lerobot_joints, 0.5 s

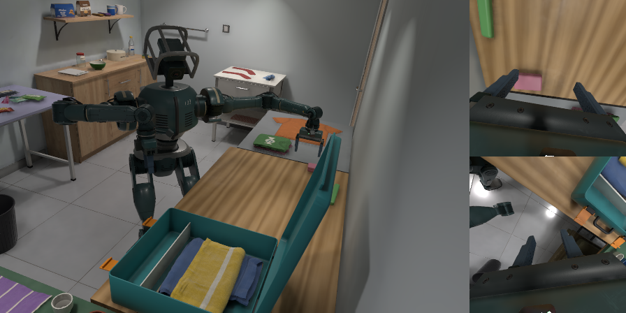R joints 113 50 -96 112 -78 91 -28, 430 -194 1003, 11 2 -99, 99 0 12, 50. L joints 79 93 -75 77 -91 93 -65, 339 643 917, 2 1 -100, -76 -65 -2, 110. Torso joints 322. Base. Camera 1575 -449 1646, -79 43 -45, 43 90 9
{"right_j1.pos": 112.6, "right_j2.pos": 49.8, "right_j3.pos": -96.2, "right_j4.pos": 111.8, "right_j5.pos": -77.7, "right_j6.pos": 90.9, "right_j7.pos": -28.5, "right_grip.pos": 46, "left_j1.pos": 79.2, "left_j2.pos": 93.2, "left_j3.pos": -74.9, "left_j4.pos": 77.3, "left_j5.pos": -90.5, "left_j6.pos": 93.1, "left_j7.pos": -65.3, "left_grip.pos": 100, "t1.pos": 322.4, "forward.pos": 0.0, "left.pos": 0.0, "turn_left.pos": 0.0}

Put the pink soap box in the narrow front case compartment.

{"right_j1.pos": 112.5, "right_j2.pos": 49.8, "right_j3.pos": -96.1, "right_j4.pos": 111.8, "right_j5.pos": -77.8, "right_j6.pos": 90.9, "right_j7.pos": -28.5, "right_grip.pos": 46, "left_j1.pos": 77.1, "left_j2.pos": 83.8, "left_j3.pos": -79.0, "left_j4.pos": 46.6, "left_j5.pos": -90.1, "left_j6.pos": 87.1, "left_j7.pos": -80.2, "left_grip.pos": 100, "t1.pos": 322.4, "forward.pos": 0.1, "left.pos": -0.2, "turn_left.pos": 0.0}
